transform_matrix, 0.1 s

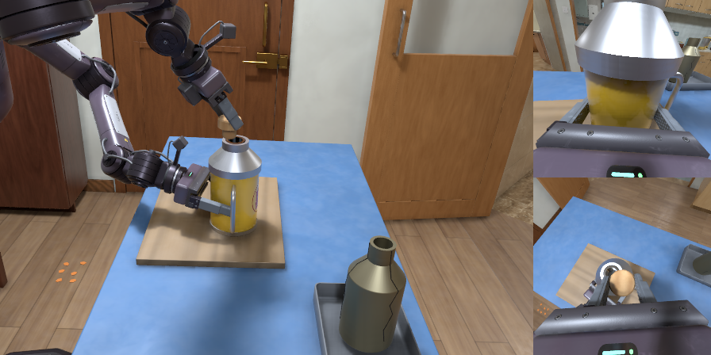R 556 -45 285, 52 21 -83, 36 -93 0, 44. L 574 -9 84, 92 -34 -21, -34 -94 0, 102. Base. Camera 450 -925 613, 18 87 -46, 98 -18 5
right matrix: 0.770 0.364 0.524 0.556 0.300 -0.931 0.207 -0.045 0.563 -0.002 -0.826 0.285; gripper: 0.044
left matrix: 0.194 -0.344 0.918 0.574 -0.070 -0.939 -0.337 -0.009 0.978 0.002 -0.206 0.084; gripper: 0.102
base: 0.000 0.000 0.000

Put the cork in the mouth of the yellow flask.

right matrix: 0.760 0.396 0.516 0.568 0.327 -0.918 0.223 -0.016 0.562 -0.001 -0.827 0.289; gripper: 0.034
left matrix: 0.197 -0.344 0.918 0.574 -0.069 -0.939 -0.337 -0.008 0.978 0.003 -0.209 0.084; gripper: 0.092
